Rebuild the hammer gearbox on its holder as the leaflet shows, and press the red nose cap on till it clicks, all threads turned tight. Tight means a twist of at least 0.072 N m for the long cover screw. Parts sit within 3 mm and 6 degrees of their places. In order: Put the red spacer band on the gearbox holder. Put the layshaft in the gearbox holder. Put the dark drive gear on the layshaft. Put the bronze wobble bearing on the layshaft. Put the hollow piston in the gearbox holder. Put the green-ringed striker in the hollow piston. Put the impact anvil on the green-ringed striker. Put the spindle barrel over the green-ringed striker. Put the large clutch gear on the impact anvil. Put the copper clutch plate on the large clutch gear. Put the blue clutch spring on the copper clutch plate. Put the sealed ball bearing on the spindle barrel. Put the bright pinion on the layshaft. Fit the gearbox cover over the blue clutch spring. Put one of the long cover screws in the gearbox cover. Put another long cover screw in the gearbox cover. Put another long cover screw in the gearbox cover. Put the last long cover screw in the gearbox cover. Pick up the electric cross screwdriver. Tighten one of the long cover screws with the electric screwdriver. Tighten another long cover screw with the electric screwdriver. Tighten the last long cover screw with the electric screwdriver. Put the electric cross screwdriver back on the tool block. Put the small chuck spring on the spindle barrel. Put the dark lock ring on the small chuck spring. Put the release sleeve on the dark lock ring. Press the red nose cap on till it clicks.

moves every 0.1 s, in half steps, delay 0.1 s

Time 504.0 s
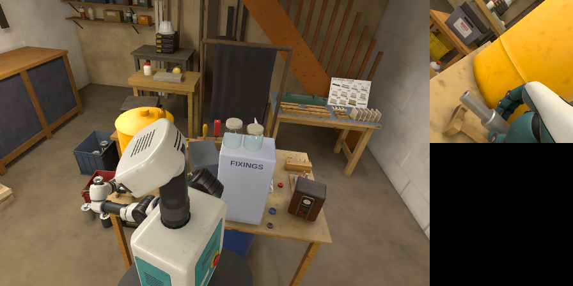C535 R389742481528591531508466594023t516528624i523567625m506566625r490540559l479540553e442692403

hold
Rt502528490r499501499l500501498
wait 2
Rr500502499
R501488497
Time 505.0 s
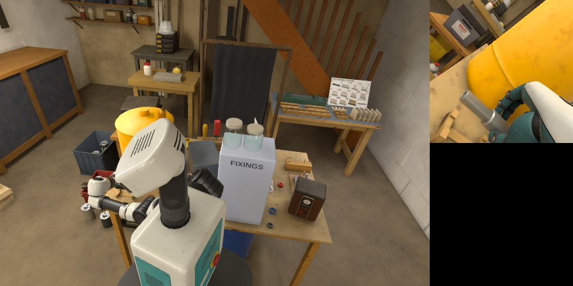C535 R389734481528591531508466594023t516528624i523566625m507565625r490543556l478542550e442693402

R501384497
R501384497
R501384497
R501386497
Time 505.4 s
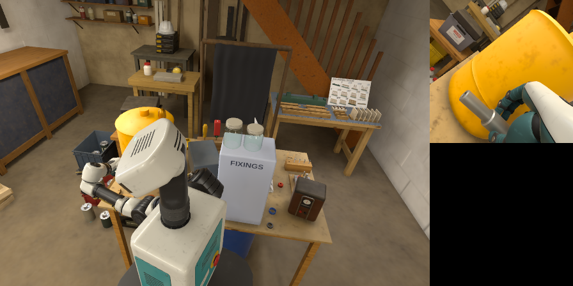C535 R389711481528591531508466594023t516528624i523566625m507565625r490543556l478542550e441692402

R501382497
R501384497
R501384497
R501384497
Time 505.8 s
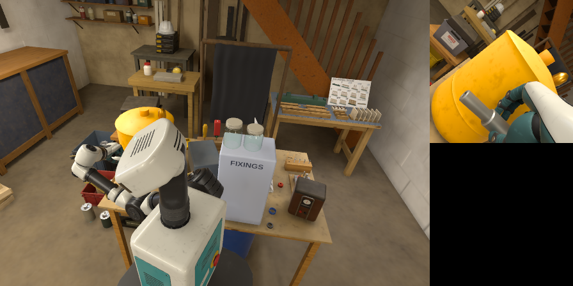C535 R389688481528591530508466594023t516528624i523566625m507565625r490543556l478542550e436686404

R501382497
R501384497
R502386496
R502384496
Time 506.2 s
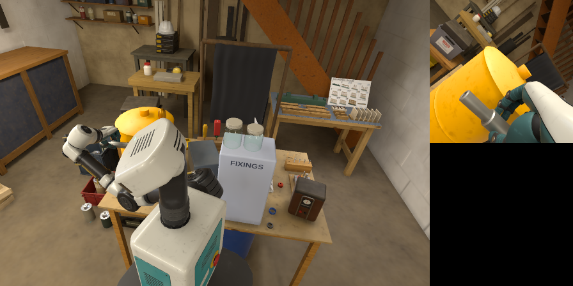C535 R389665481528591530508466594023t516528624i523566625m507565625r490543556l478542550e430675408

R501384495
R500384496
R501386497
R501386497
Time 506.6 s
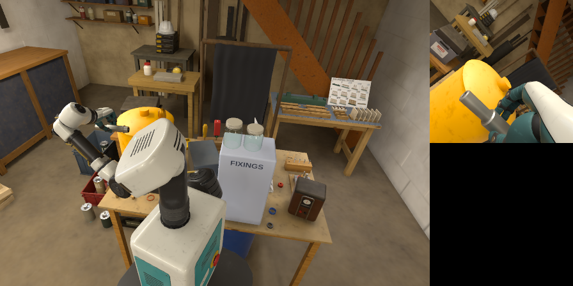C535 R389642481528591530508466594023t516528624i523566625m507565625r490543556l478542550e424661411

R502384496
R501384495t501528490i499486496
R501384495
R501388495
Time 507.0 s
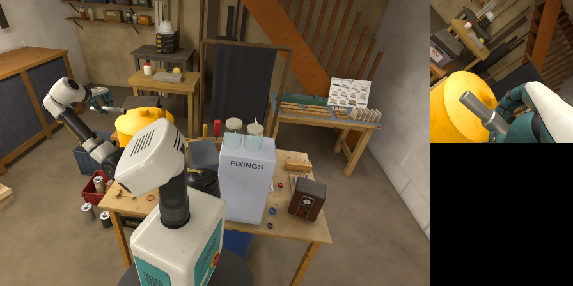C535 R389619481529591530508466594023t515528624i524566625m507566625r490543556l478542550e420642413

R502406496
R502430496
R502460496
hold
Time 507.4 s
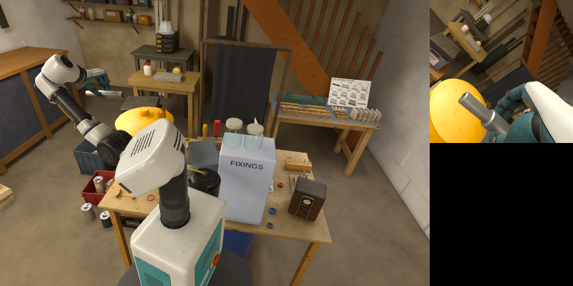C535 R389603481529591530508466594023t515528624i524566625m507566625r490543556l478542550e421623413

hold
R500496496
hold
hold
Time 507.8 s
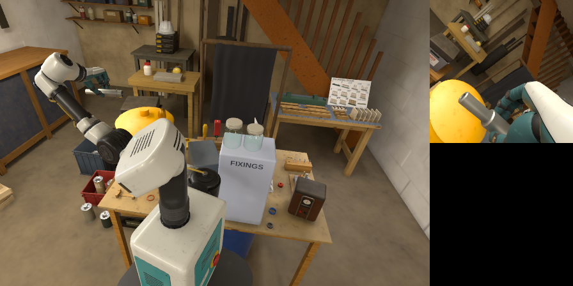C535 R389602481528591530508466594023t515528624i524566625m507566625r490543556l478542550e421621413

hold
hold
R501494495
hold
Rt503528490i498487496m499487494
R503494493
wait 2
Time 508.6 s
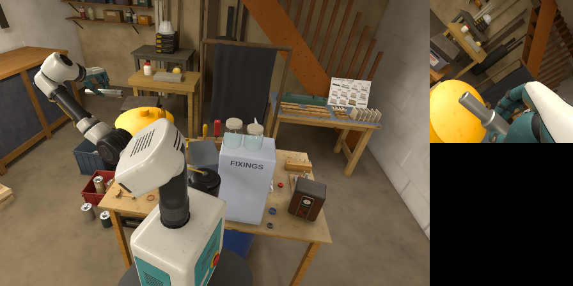C535 R389602481528591531508466594023t515528624i524566625m506565625r490543556l478542550e421621413

B499500500
B497498499
B493496498
R505494497 B489494496
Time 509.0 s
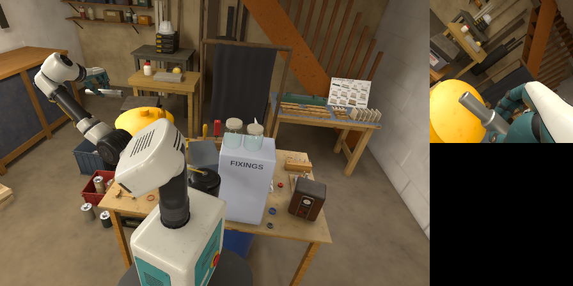C535 R389602481528591531508466594023t515528624i524566625m506565625r490543556l478542550e421622413

B486492495
B483490494
B479488492
B475487491
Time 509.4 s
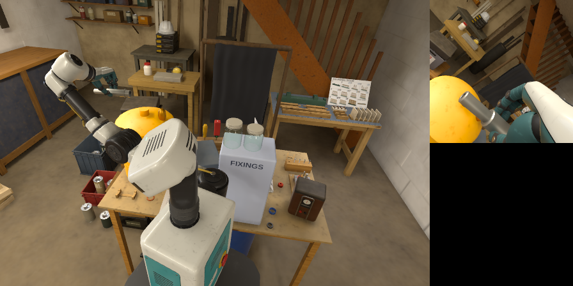C535 R398602483529591530509466594023t515528624i524566625m506565625r490543556l478542550e429622414

B472485490
B468483489
B466482489
B463481488
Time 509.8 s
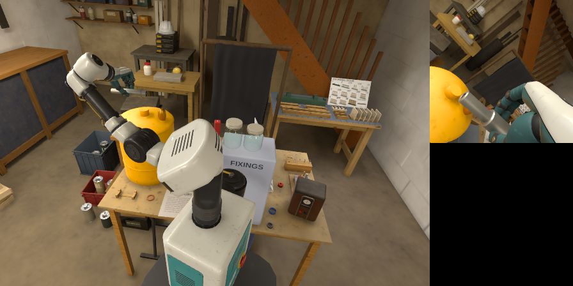C535 R416602486530591529512466593023t515528624i524566625m506565625r490543556l478542550e445622416

B461479486
B458477485
B456476485
B454475484
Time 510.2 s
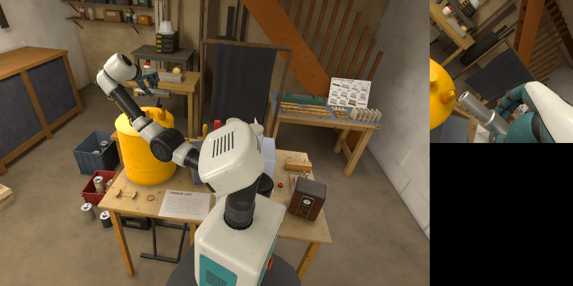C535 R440602489531591528516466593023t515528624i524566625m506565625r490543556l478542550e467622418

B451474483
Rt504528490 B450474483
B449473482
B449473482
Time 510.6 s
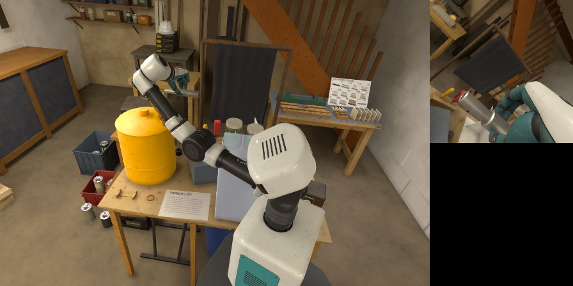C535 R472602491532591526520466592023t515528624i524566625m506565625r490543556l478542550e495622419

B447472482
B446471482
B446471481
B447472481
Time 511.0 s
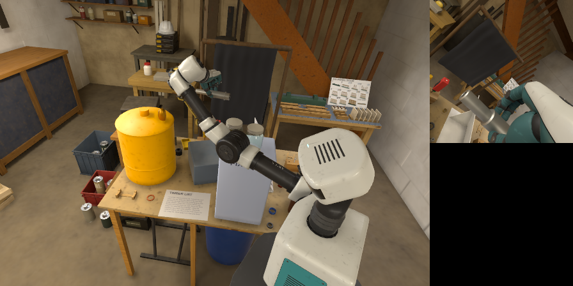C535 R506602492534591525525466591023t517528624i524566625m506565625r490543556l478542550e525621419

B446472481
B448472482
B448472482
B449473482
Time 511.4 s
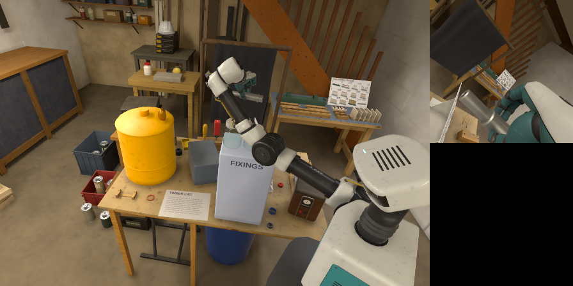C535 R541602490535591523531466589023t517528624i524566625m506565625r490543556l478542550e555621416

B451474483
B451474483
Rt501528490m499488495 B453475484
B455476485
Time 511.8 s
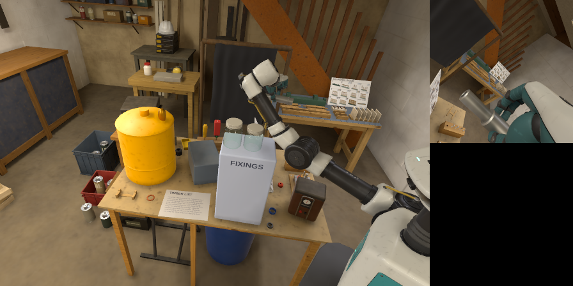C535 R573602488536591521535466587023t517528624i524566625m506565625r490543556l478542550e584621413

B457476485
B460478486
B462480487
B464481488
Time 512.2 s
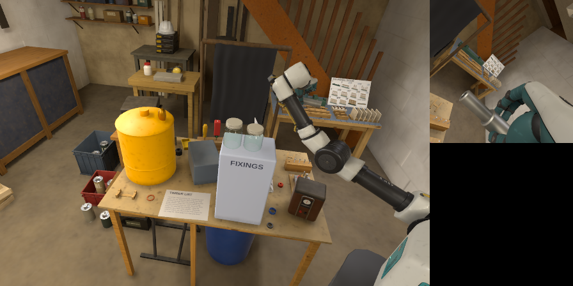C535 R601602484537591519539466586023t516528624i524566625m506565625r490543556l478542550e608621409

B468483489
B471484490
B475486491
B478488492
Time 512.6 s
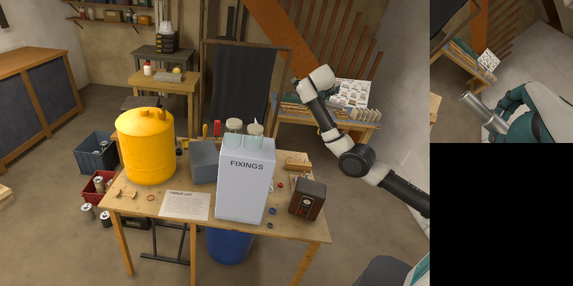C535 R622602480537591518542466584023t516528624i524566625m506565625r490543556l478542550e627621405

B481490493
B485492495
B488493496
B492495497
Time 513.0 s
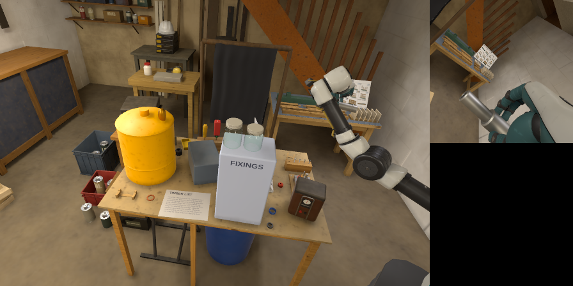C535 R635602478538591517544466583023t516528624i524566625m506565625r490543556l478542550e637621402

B496498498
hold
hold
hold
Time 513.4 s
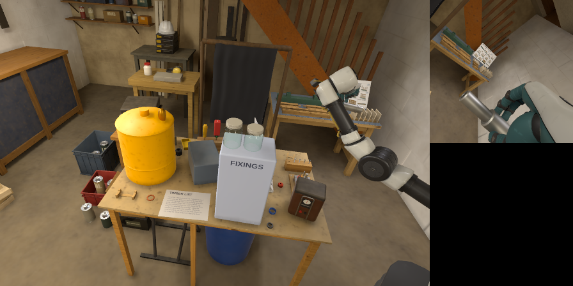C535 R638602477538591517544466583023t516528624i524566625m506565625r490543556l478542550e641621401

hold
hold
R503494493
hold
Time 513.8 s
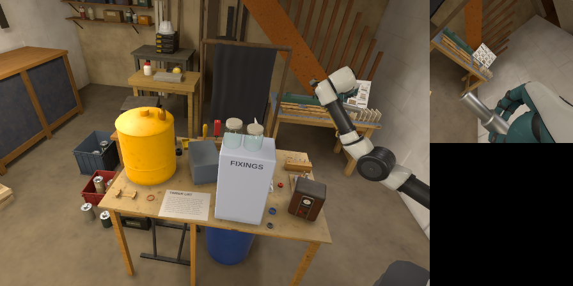C535 R638602477538591517544466583023t516528624i524566625m506565625r490543556l478542550e641621402

hold
R502512499502498508500
R506534506503494517500
R512558512505492525500
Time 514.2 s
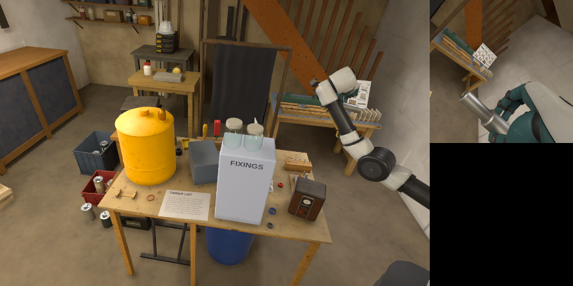C535 R638603477536592518544466583023t516528624i524566625m506565625r490543556l478542550e641623402

R514568515507492531500
R513576518507490535500
R513576518507490535500
R513576518507490535500
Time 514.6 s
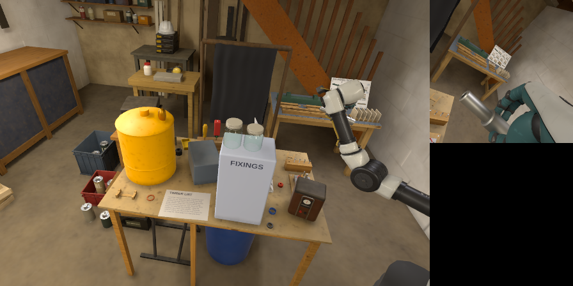C535 R639618481515596523545473585023t515528624i524566625m506565625r490543556l478542550e644640405

R513574518507490535500
R513578518507490535500
R513578518507490535500
R513578518507490535500
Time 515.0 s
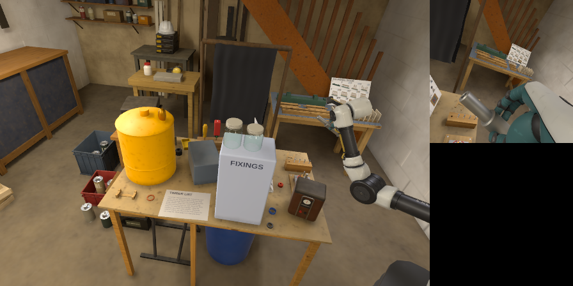C535 R641636486488595528545480587023t515528624i524566625m506565625r490543556l478542550e653659408

R513578518507490535500
R513578518507490535500
R513578518507490535500
R513580518509490534500
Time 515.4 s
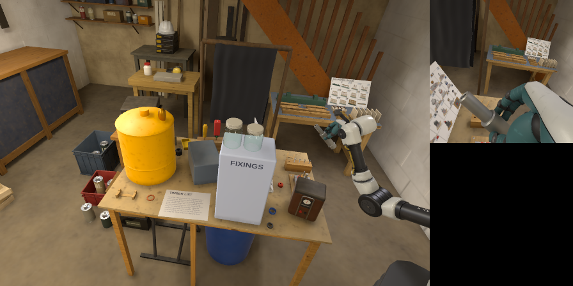C535 R643653491462587530543487590023t515528624i524566625m506565625r490543556l478542550e670677407

R513582518508488537500
R512580521508488537500
R512580521508490537500
R512582521507490535500
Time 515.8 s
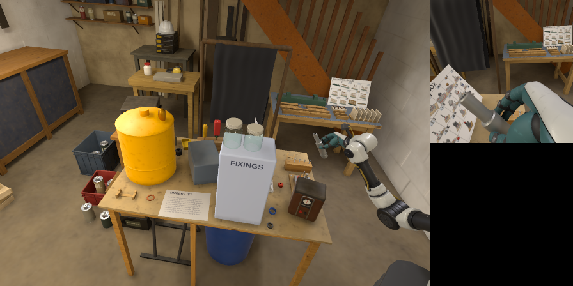C535 R644670496439573530538493592023t514528624i524566625m506565625r490543556l478542550e694690403

R512584521507490535500
R511582522508490537500
R511584522508490537500
R512584523510490536500
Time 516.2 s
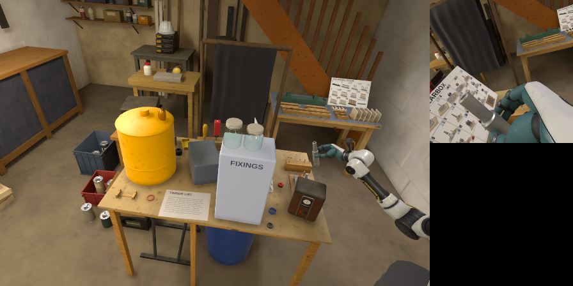C535 R645688500420553528531498595023t514528624i524566625m506565625r490543556l478542550e711695396

R513580522509490534500
R511566519507494528500
R508548514505496520500
R503524505504498511500
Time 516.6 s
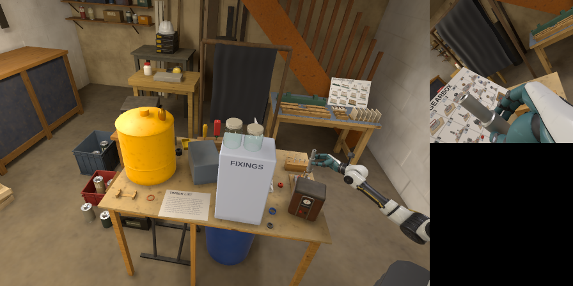C535 R647704505408531523525500597023t514528624i524566625m506566625r490543556l478542550e713696393

R502502499
hold
hold
Rt505527490i498486495m500488495
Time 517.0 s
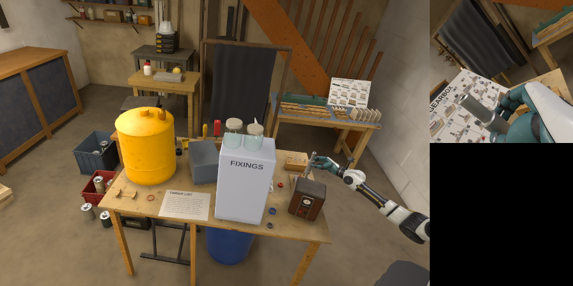C535 R647708506406526523524500597023t514528624i524566625m506566625r490543556l478542550e713696394

hold
hold
R499494498
hold
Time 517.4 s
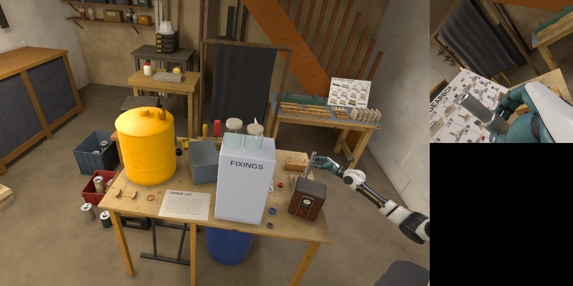C535 R647708506406526523524500597023t514528624i523566625m506566625r490543556l478542550e713696394

hold
hold
R502506496498500501500
R504518495497500502500
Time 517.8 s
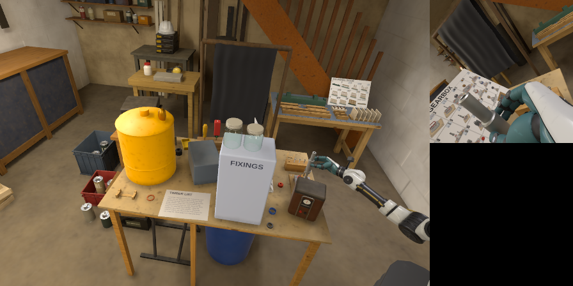C535 R647708506406526523524500597023t514528624i523566625m506566625r490543556l478542550e712696394

R502530496
R501534497
R502526499500494500500
R502510499500486500500
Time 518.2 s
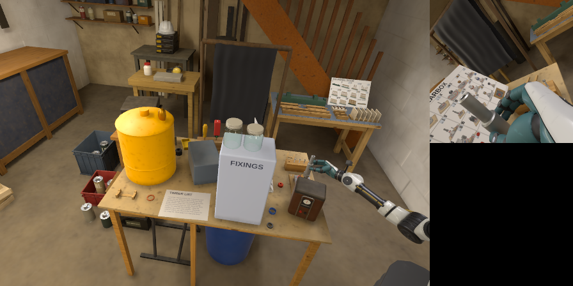C535 R648715506406525522523502597023t514528624i523566625m506566625r490543556l478542550e711696394

R502498499500480500500
R501496497500482500500
R500496496500496500500t506528490
R499496494500510500500
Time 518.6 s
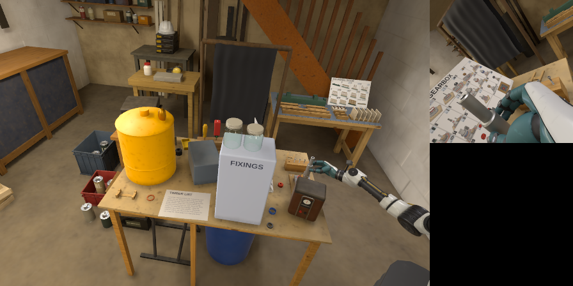C535 R648717507404525511512502599023t514528624i523566625m506565625r490543556l478542550e712691399

R499498491500518500500
R499496491500520500500
R498496492500518500500
R496496493501514502500
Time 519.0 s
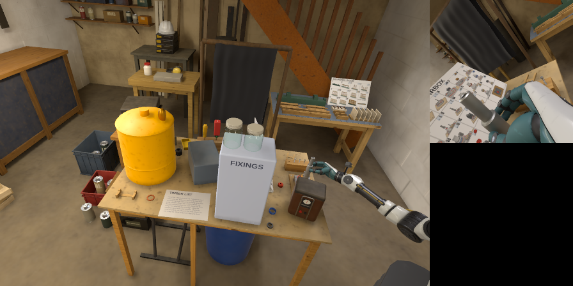C535 R648718506406526523524502597023t515528624i523566625m506565625r490543556l478542550e711696395

R499496494501508502500
hold
R500492496
hold
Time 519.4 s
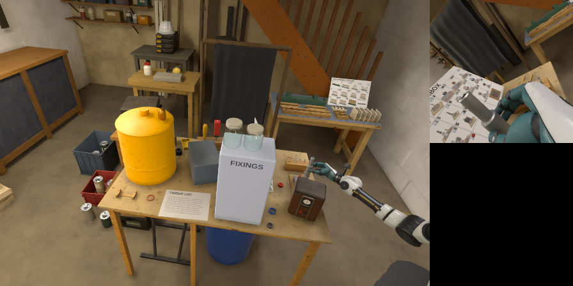C535 R648718506407525527529502596023t515528624i523566625m506565625r490543556l478542550e709698392

hold
hold
R500510496
R500526496
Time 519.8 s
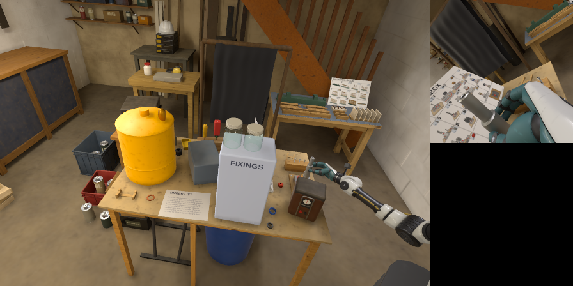C535 R648718506407525527529502596023t515528624i523566625m506565625r490543556l478542550e709698392

R500536496
R500532496
R500516496
R500500496
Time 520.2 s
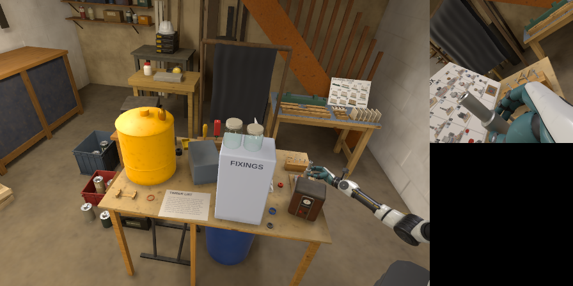C535 R648726506407525527529502596023t515528624i523566625m506565625r490543556l478542550e707698393

hold
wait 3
R500494496t502514496i500493498m500494498
Rt499500500i500499500m500499500
Rt500498500i500502500m500502500
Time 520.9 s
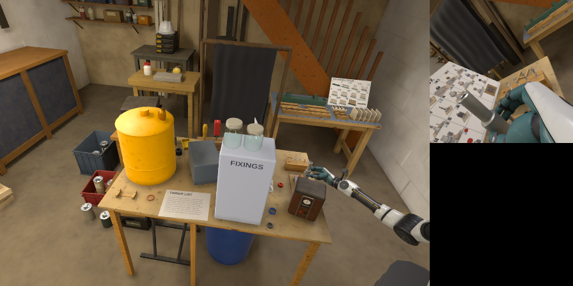C535 R648727506407525527529502596024t515527624i524566625m506566625r490543556l478542550e707698393

Rt500497500i499504500m500504500
Rt501492500i500509500m500509500r500499502l500499501
Ri500507500m500507500r500496504l501498505
Rt500495499i501503500r500499505l500499504
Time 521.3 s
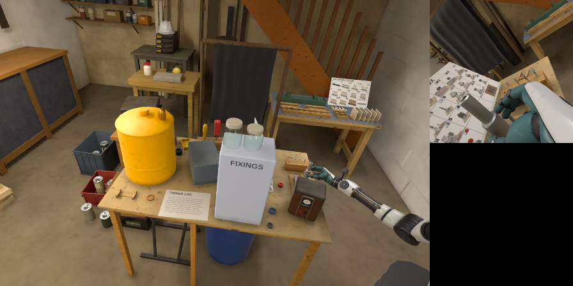C535 R648726506407525527529502596037t515521625i523573625m506572625r490542557l478541551e707698393

Rt500499500r500499503l501498504
R500484496t500501500r500501504l500499504
R500460496l501499504
R498436497r500501503
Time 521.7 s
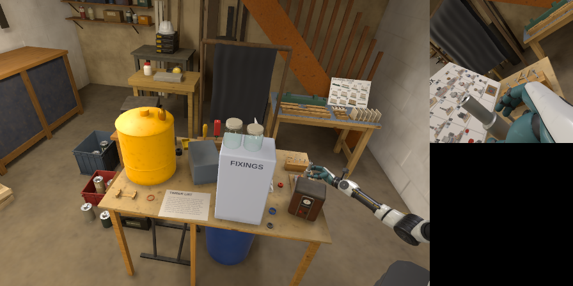C535 R648725506407525527529502596041t515518625i524574625m506574625r490541562l478539557e707698393

R497422495r500500502
R499414494l500500501
R500410496r500499501
R492406491499502498500r500499501
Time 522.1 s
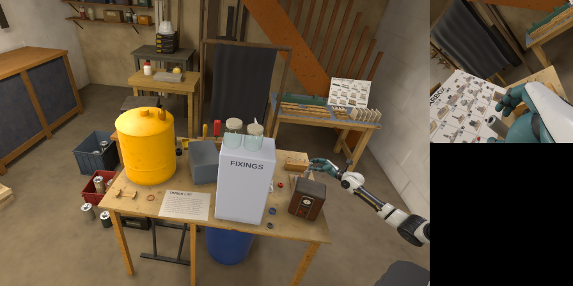C535 R648709506407525527529502596040t515519625i524574625m506574625r490541565l479539559e711698392

R477402481496508493500
R466398474493512488500
R458394469491514485500
R456394468490516483500
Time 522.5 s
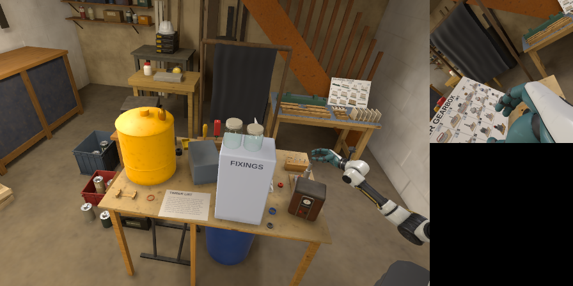C535 R643690503411532532535504594040t515519625i524574625m506574625r490540566l479539560e711697393

R457396467490516483500
R457396467488516484500
R456396468488514484500
R454394469490514483500
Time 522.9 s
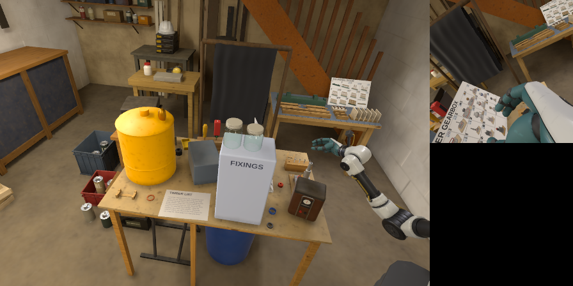C535 R635669497420545539547506588040t515519625i524574625m506574625r490540566l479539560e696695397

R456398468489514481500
R454398467489514481500
R453398468487514482500
R453396468488516484500
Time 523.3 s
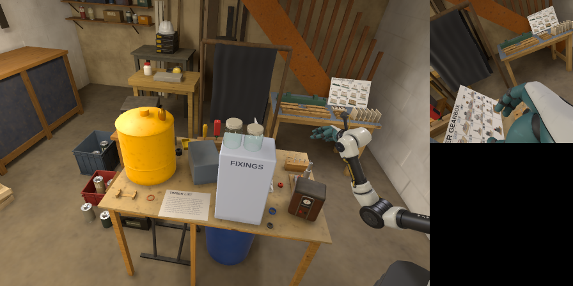C535 R627649491431558543557507582040t515519625i524574625m506574625r490540566l479539560e670684402

R456396468490516483500
R456396468490514483500
R454394467489514481500
R457396467490516483500
